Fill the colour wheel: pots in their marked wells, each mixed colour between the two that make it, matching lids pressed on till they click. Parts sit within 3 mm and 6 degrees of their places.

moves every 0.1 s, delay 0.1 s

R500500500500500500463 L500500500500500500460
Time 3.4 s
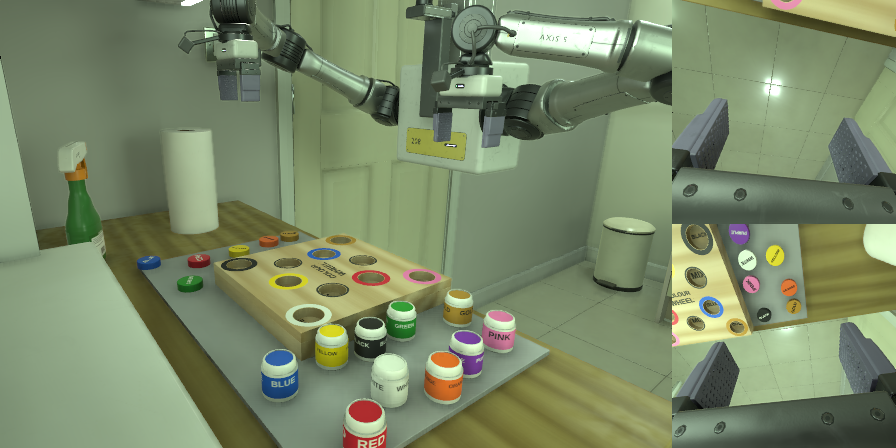C517 R450507493500600500440500580094e465476572 L558524450500600500441500580094e635492427

R504505503 L502503499
R509512507 L504509496
R517522512 L507517493
R524530517 L510523491
R530537521 L512528489
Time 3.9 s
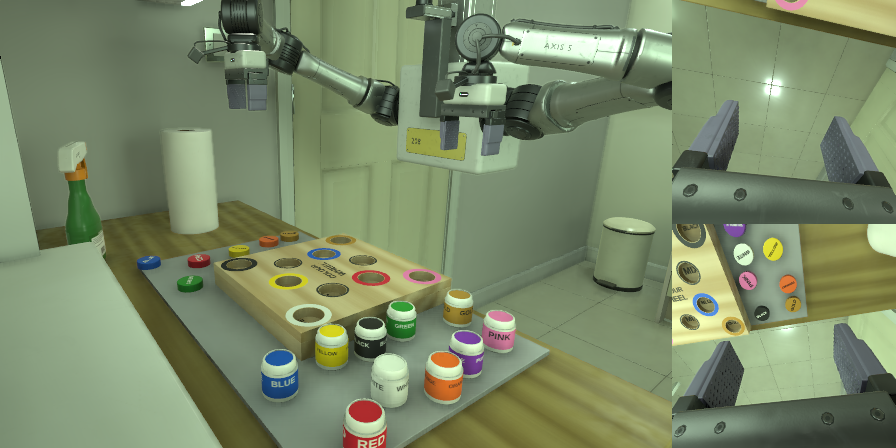C517 R454513497500600500440500580080e462477576 L560529448500600500441500580073e637494427

R532541523e488510526 L513530488
R533543523e490510523 L513531487
R533542523e491512520 L513531487
R534543524e492514517 L513532487500499500500
R534542524e493513514 L514532487
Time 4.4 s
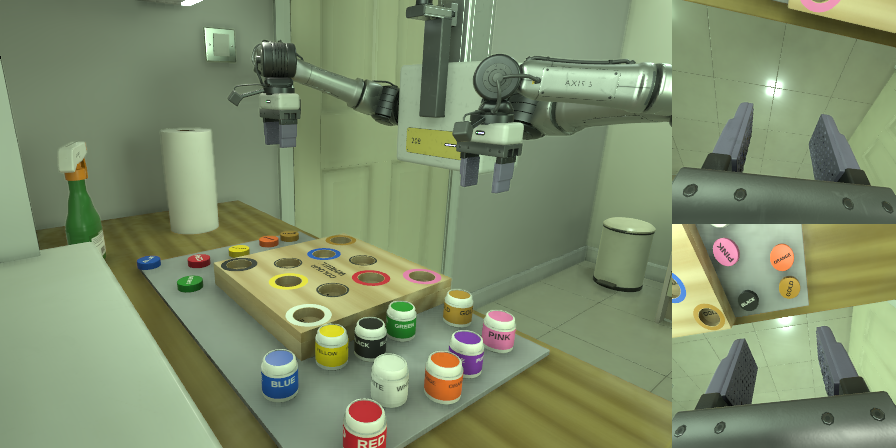C517 R470535509500600500440500580057e456483588 L567545442500600500441500580054e646503428

R533542524e494514510 L514531487
R533542523500499499500e494515508 L513531486
R533543523 L513531487
R533542523 L513531487
R532540523 L513530488
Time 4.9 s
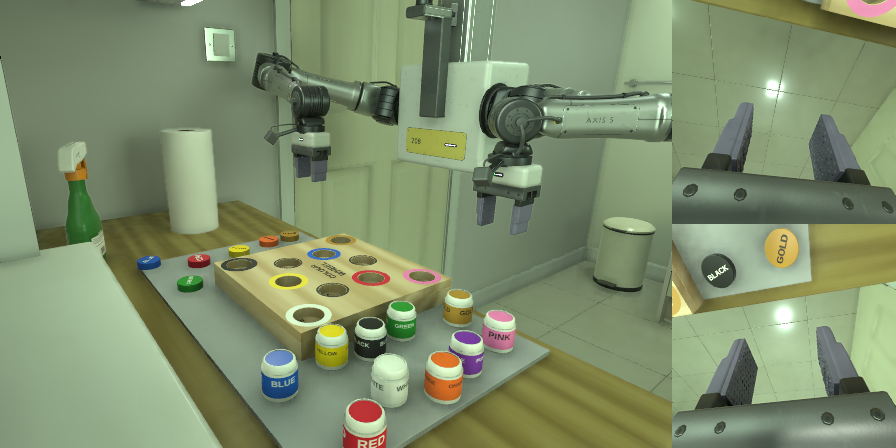C517 R487557521500600500440500580057e453490593 L574561436500600501440499580054e655510432

R529536521 L512527488
R524530517 L509522490499499500500
R518523512 L507517493
R511514507 L504510496
hold
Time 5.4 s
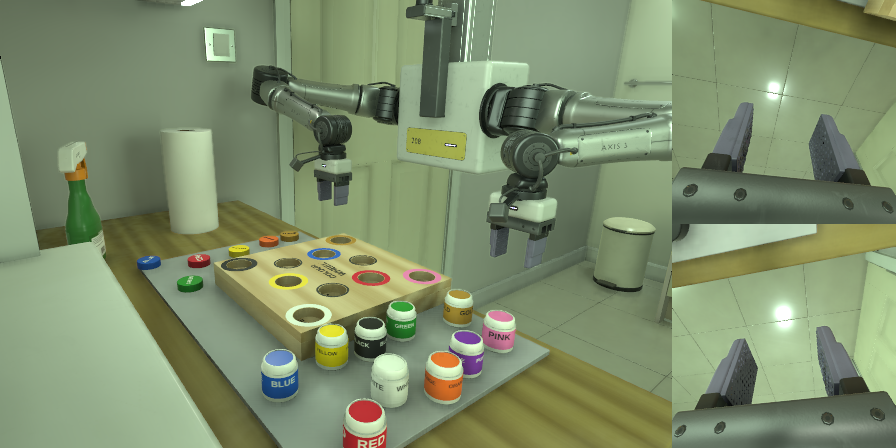C517 R499572531500600500440500580057e451499592 L579573431500600500439500579054e659514434

hold
hold
hold
R500500500 B505500500
Re501496499 B517500499
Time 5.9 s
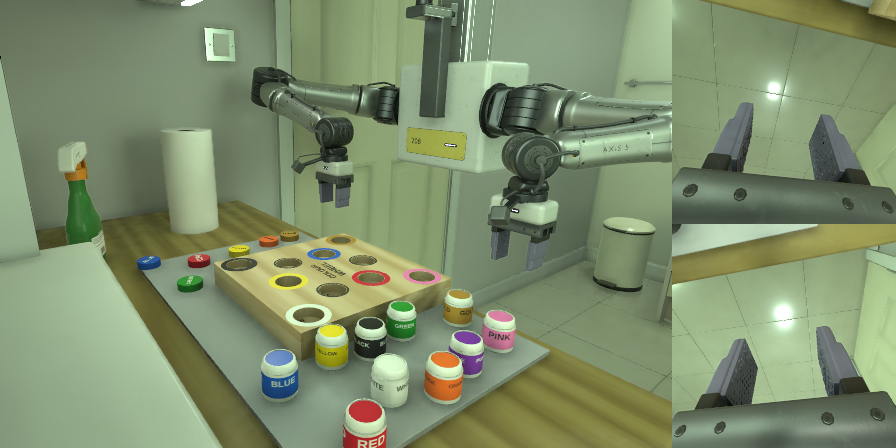C517 R500573531500600500440500580057e451500591 L579573431500600500439500579054e660514434

B534500498
B548500497
B556500496
B557500496
B551500496
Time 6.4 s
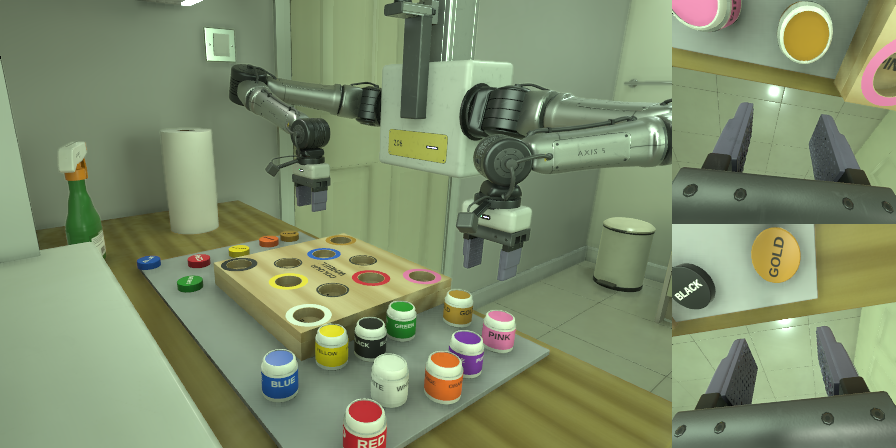C517 R483573519500600500440500580057e438499582 L561573419500600500440500580054e645514424

B539500497
B522500498
hold
hold
hold
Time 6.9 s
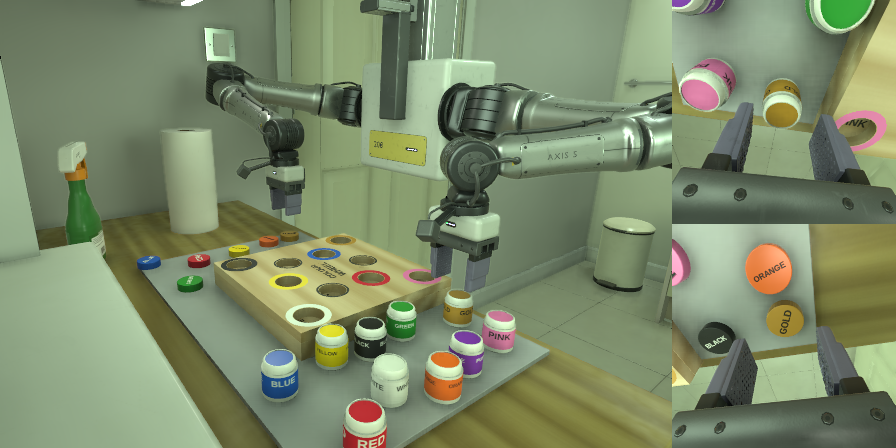C517 R471573512500600500441500581057e424499573 L549573410500600500441500580054e630514413

hold
hold
hold
hold
L502509501
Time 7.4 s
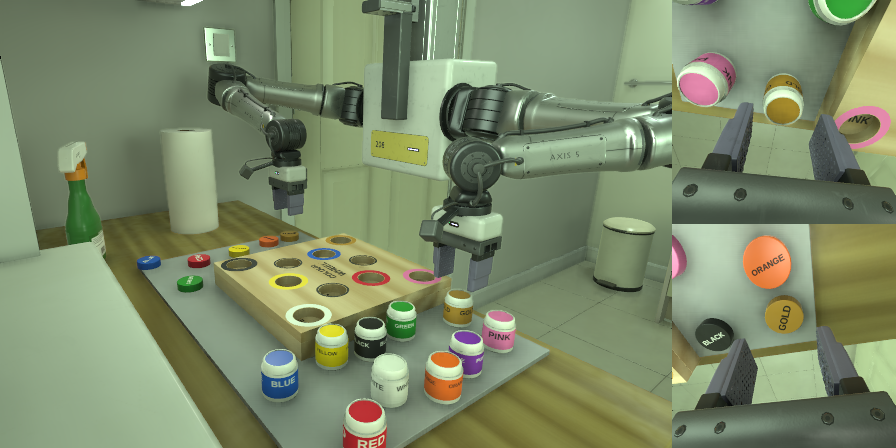C517 R472573512500600500441500581057e424499573 L549573411500600500441500580054e630514413

L502517501
L502524501
L501525501
L500521500
L500514500
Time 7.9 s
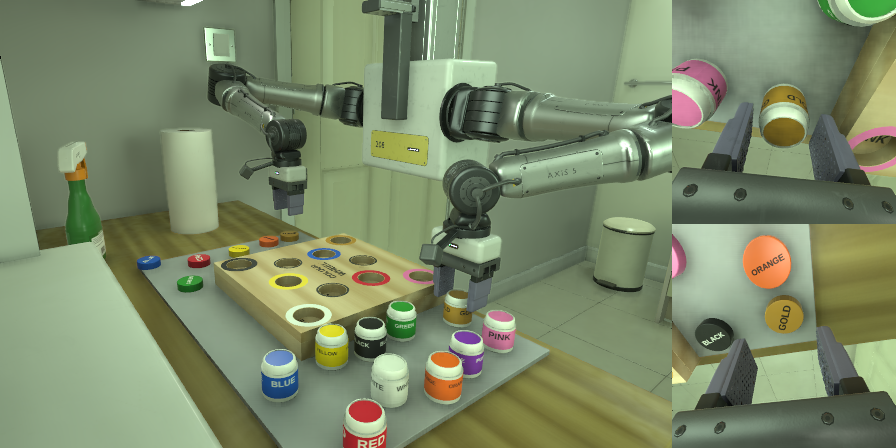C517 R472573512500600500441500581057e424499573 L550583411500600500441500580054e629515413

L500507500
hold
hold
L500500500500500500484
hold
L500500500
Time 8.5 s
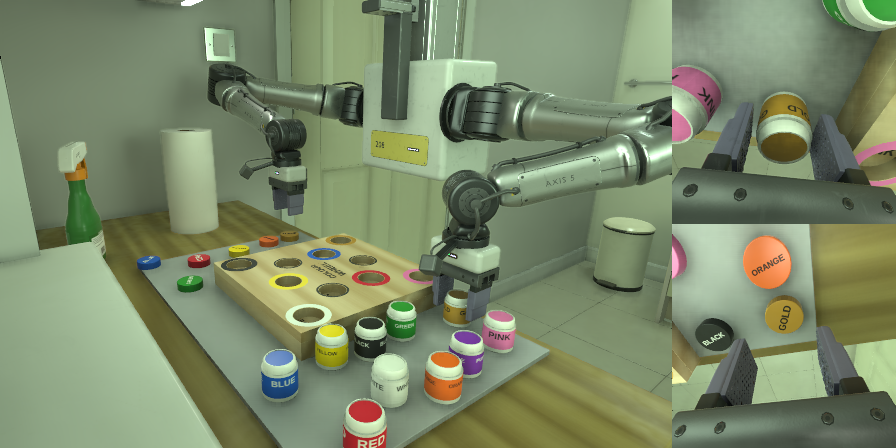C517 R472573512500600500441500581057e424499573 L550585411500600500440500580053e628516412

hold
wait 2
L499498500500500500493
L499490500
L499480502500501500504
L496469507
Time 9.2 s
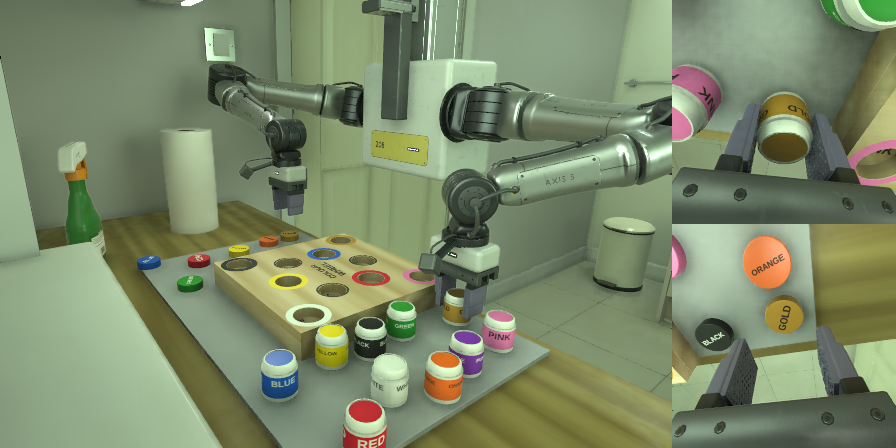C517 R472573512500600500441500581057e424499573 L550584411500600500440500580042e628515412

L492463514500502500500
L484465525500505500500
L478474534501507500500
L473487541501508500500e462486486
L471497545500508500500
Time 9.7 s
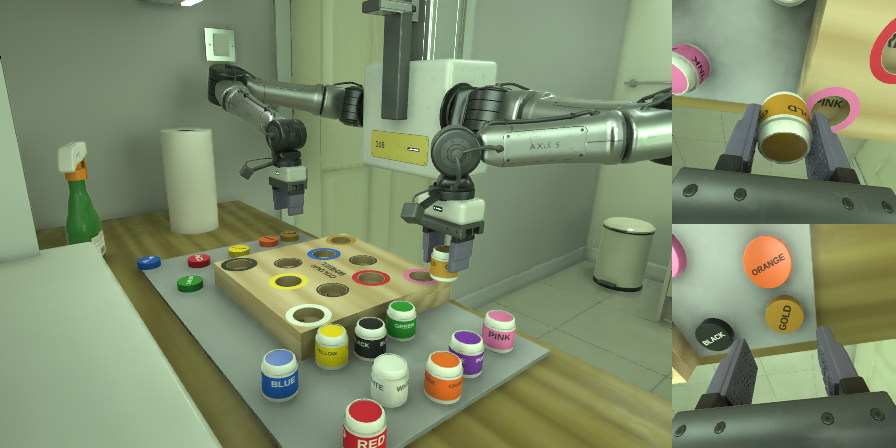C517 R472573512500600500441500581057e424499573 L544568420500600500446500584042e624513410

L471502546500508500500
L471504546501509500500
L471504546501509500500
L470503546500508500500
L470503546500508500500e432491499
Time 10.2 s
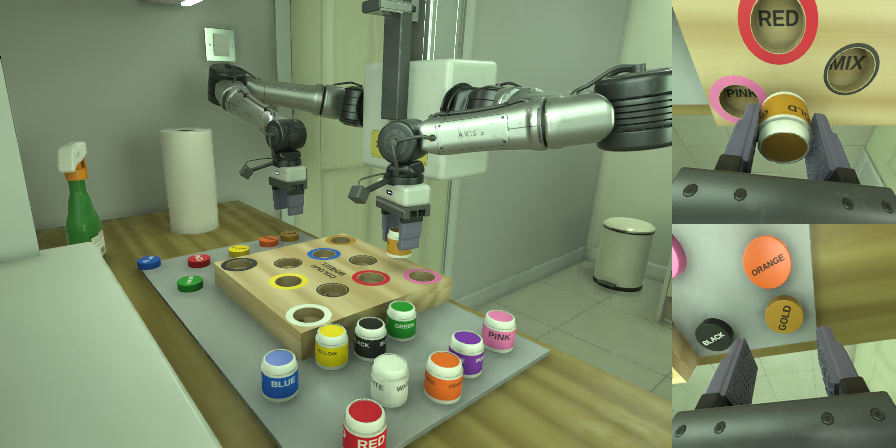C517 R472573512500600500441500581057e424499573 L528568443500600500459500591042e597507402

L471503545501509500500e431492506
L472503545501509500500e433495510
L472503545501508501500e435498515
L473504543500508501500
L476503537500507500500
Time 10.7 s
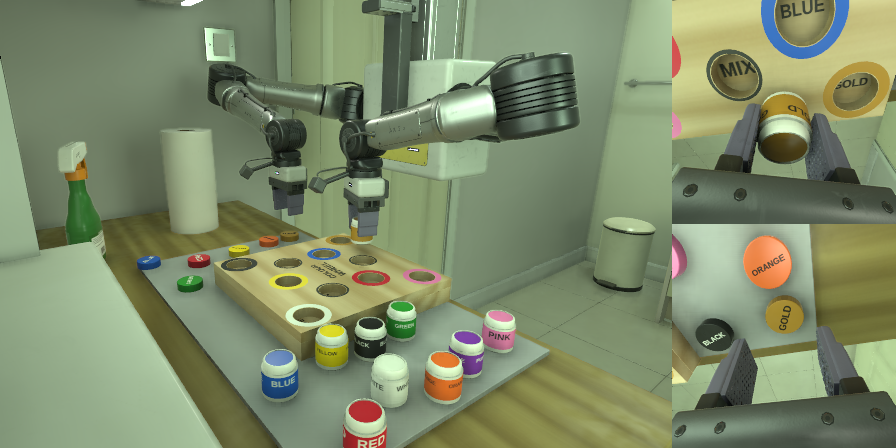C517 R472573512500600500441500581057e424499573 L513570466500600500473500596042e562504404

L481502529500505500500
L487501521501504500500
L494500511
L498500504
hold
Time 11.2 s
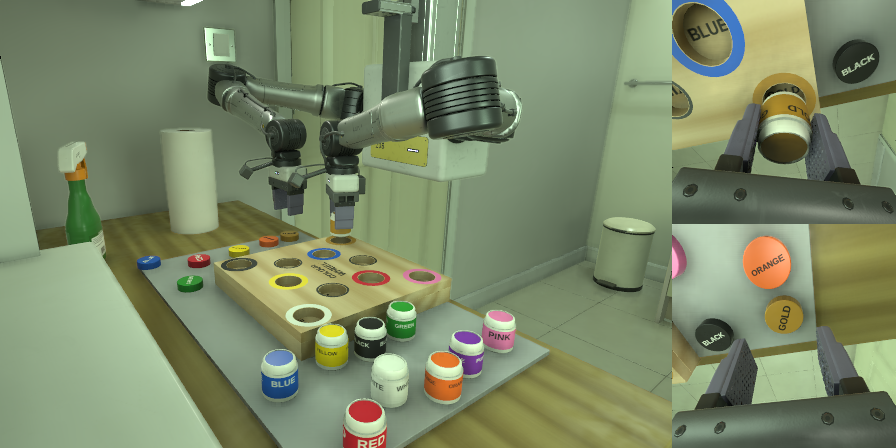C517 R472573512500600500441500581057e424499573 L504571479501600500482500598042e544505411

hold
R501512501 L500505499
R501524501 L501510498499500501500
R502534501 L501514499
R501534500 L501514500
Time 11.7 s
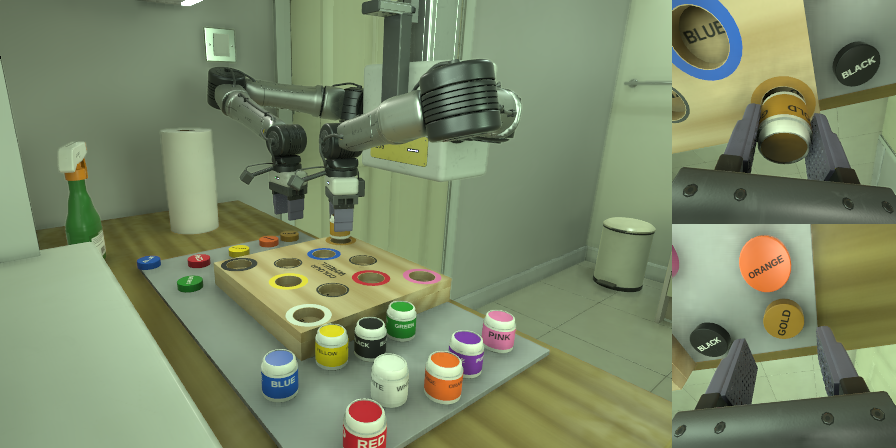C517 R472578513501600500441500581057e424502572 L504573479500600500481500598042e543506410

R500529500 L500512500
R499520500e501511494 L500509500
R500510500 L500505500
hold
hold
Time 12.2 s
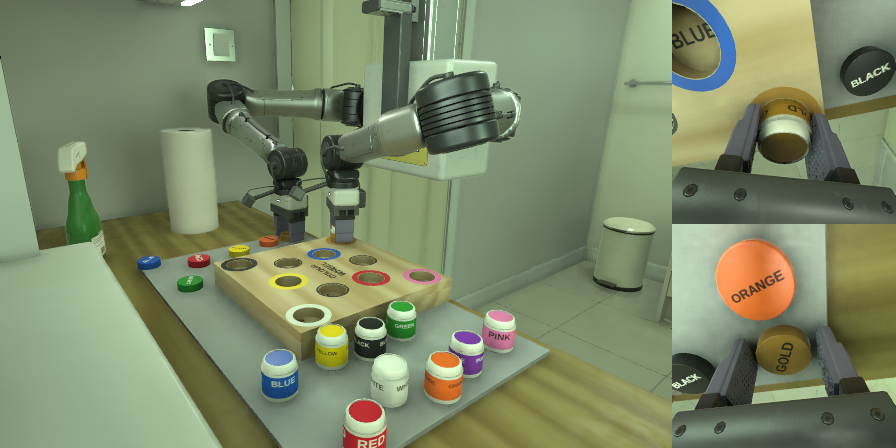C517 R472590513500600500441500581057e424510570 L504578479500600500481500598042e543509411

R500500500500499500479 L500501500500500500512
hold
hold
hold
hold
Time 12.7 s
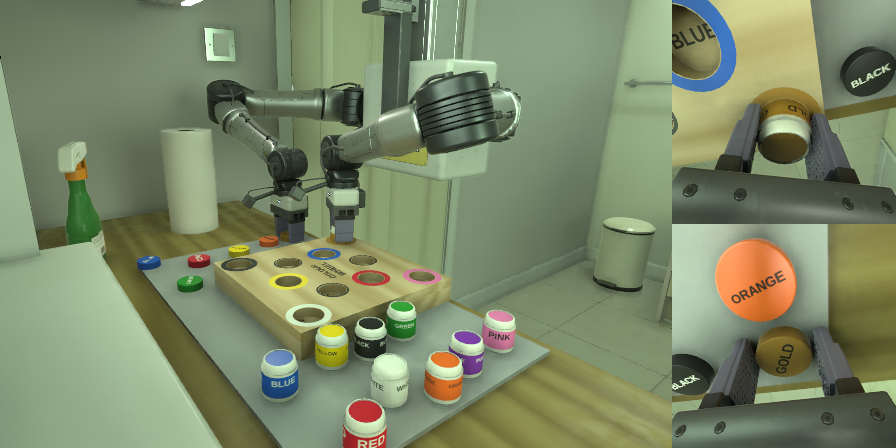C517 R472590513500600500440500580048e424510570 L504578479500600500481500598045e542509411

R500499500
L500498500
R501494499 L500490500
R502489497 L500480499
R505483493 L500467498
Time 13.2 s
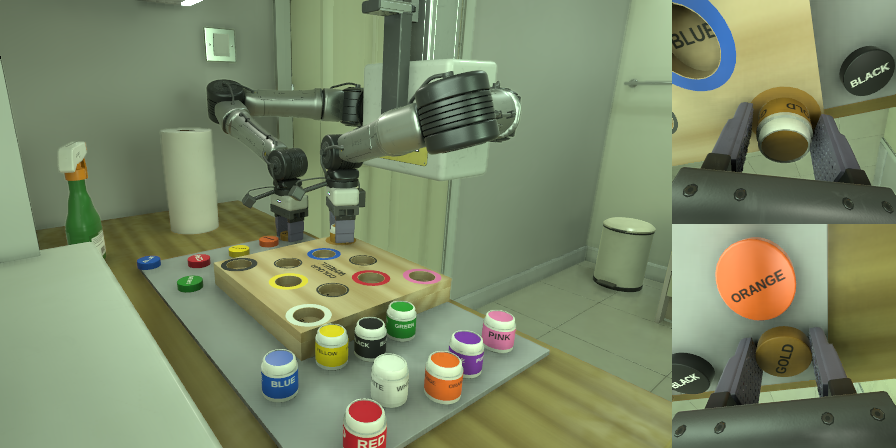C517 R472589513500600500440500580045e424510570 L504577479500600500481500598054e543509411

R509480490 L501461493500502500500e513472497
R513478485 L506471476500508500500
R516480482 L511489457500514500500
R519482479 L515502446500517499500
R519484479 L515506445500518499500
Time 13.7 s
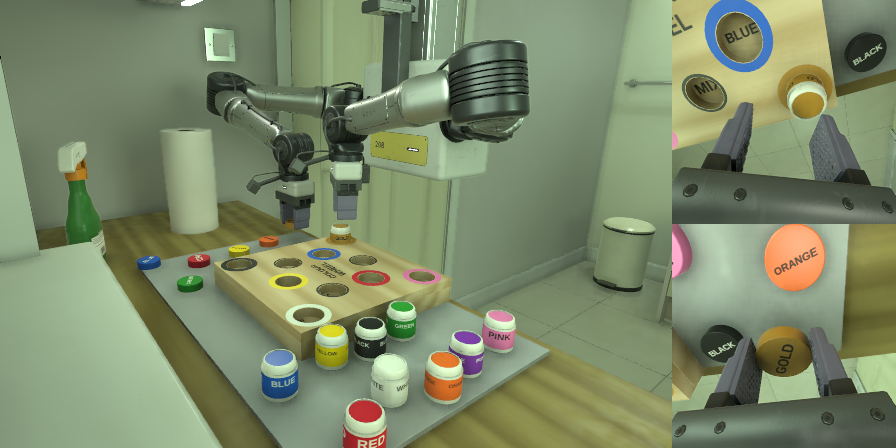C517 R477580507500600500440500580046e426504564 L506564470499600500491500600054e555500406

R518485479 L514508446500518500500e555507488
R518486478 L513508446499517500500
R520487478e513490472 L513508445499517500500
R520488477 L513509446500518500500
R519488478 L513510447500518500500
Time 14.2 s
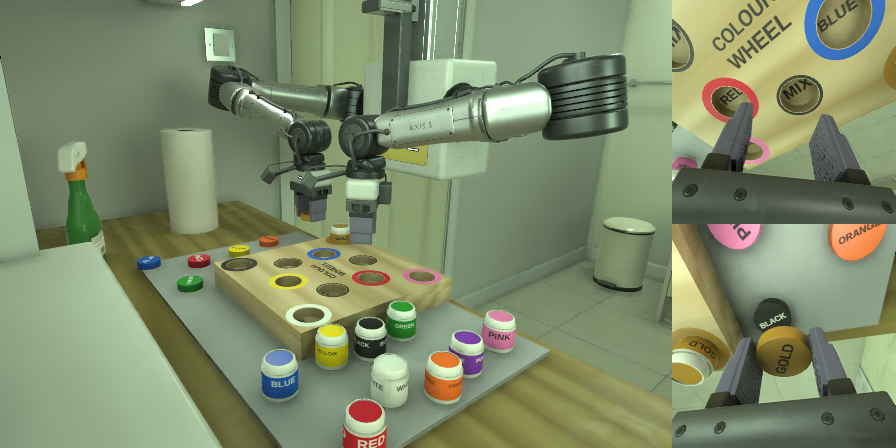C517 R487572496500600500440500580045e432500550 L514567442500600500522500598054e583504401

R519489478 L514510447499517500500
R520490477 L514510446499517500500
R520491477 L513509447499517500500e526504503
R519494478 L512509450499517500500e519502503
R516497481 L510509457499515500500
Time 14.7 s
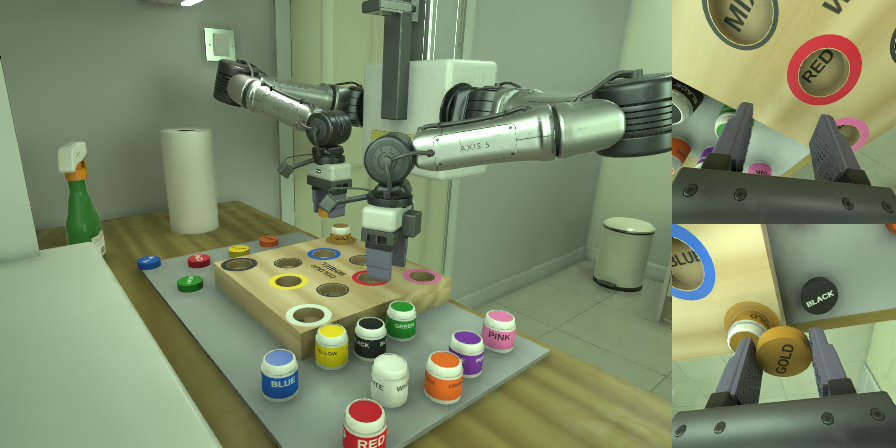C517 R498566485500600500440500580045e439498537 L522572415500600500550500586054e601509403

R512502486 L508509466500511500500
R508506492 L506507477500508500500
R503506497 L503504488
L501502496
hold
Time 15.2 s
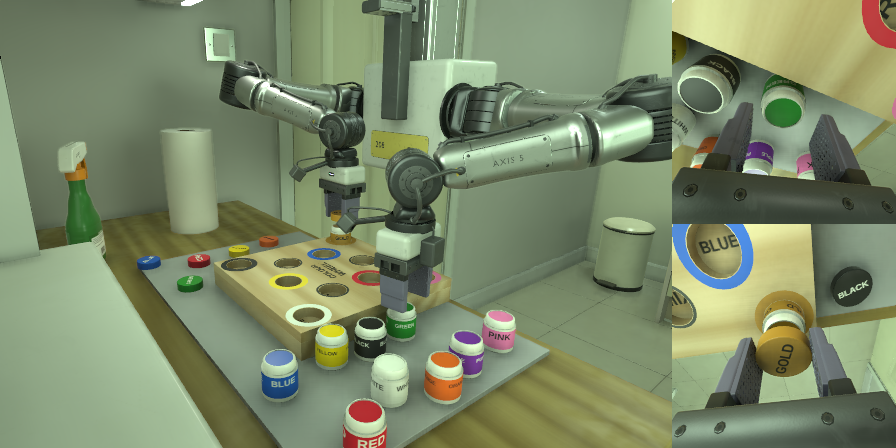C517 R504567479500600500440500580045e444499531 L527576400500600500565500576054e606510404

R500500500
R500501500 L500501500
R500505500 L499506500
R499510500500500501500 L499512500
R500514500 L499517501
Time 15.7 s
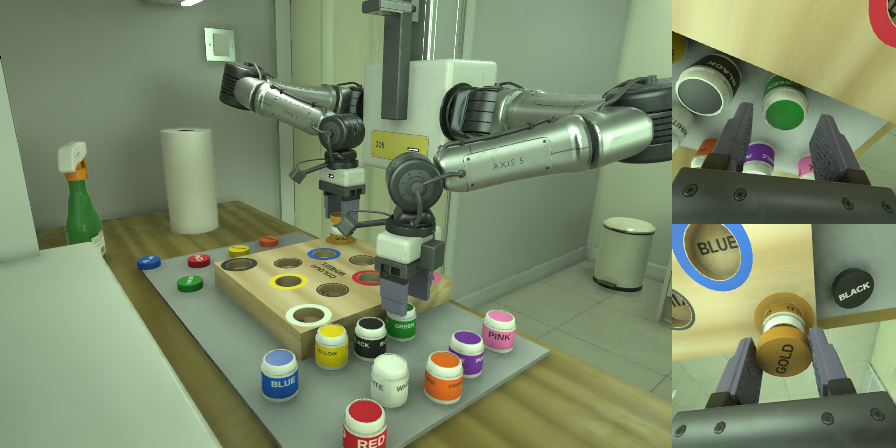C517 R504569479500600500440500580045e444500531 L527578400500600500565500576054e606511403

R500514500 L500518500
R500513500 L500516500
R500509500 L500511500
R500507500
R500506500 L500502500
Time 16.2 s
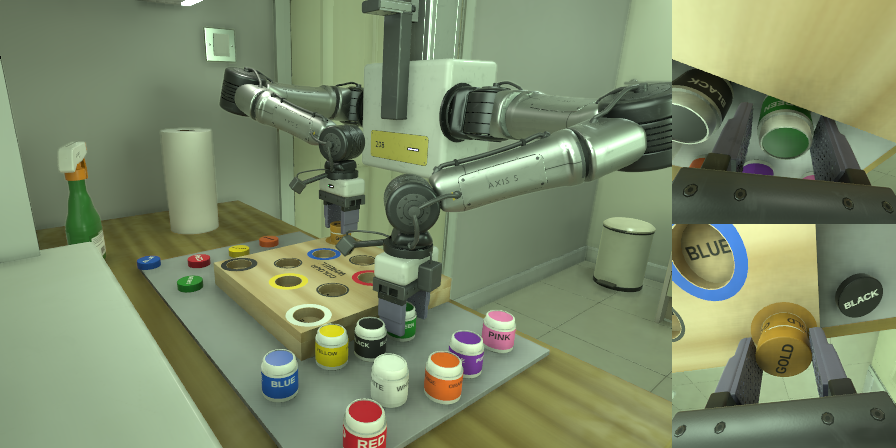C517 R504574479500600500440500580045e444503530 L526585400500600500565500576054e604513403

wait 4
L501499500
hold
hold
hold
R500504500 L501499500500501500487
R500502500500500500511 L501499500500501500483
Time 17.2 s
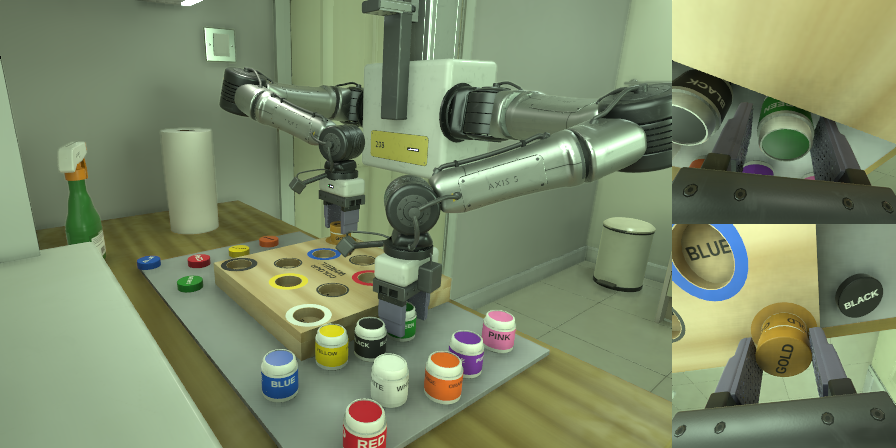C517 R504574479500600500440500580045e444503530 L526585400500600500565500576054e604513403

R500501500 L500500501500500500500
hold
L500500500
R500498500 L500499500
R500490500e501489501 L500492500500500500493
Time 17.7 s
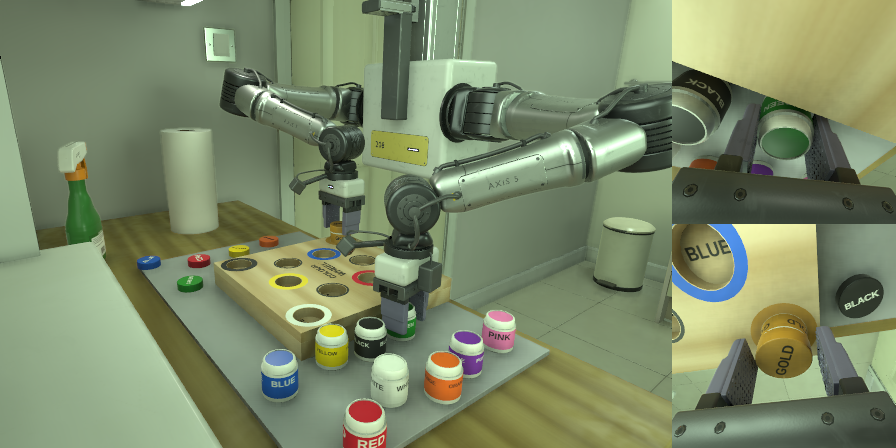C517 R503574479500600500440500580056e444503530 L527585400500600500565500576042e604513403

R498481499e500485503 L500482500500500500504
R489475494 L500471499
R477477489 L499463501
R463485483 L492462508500498500500
R454495479 L484467516500496500500e487485499
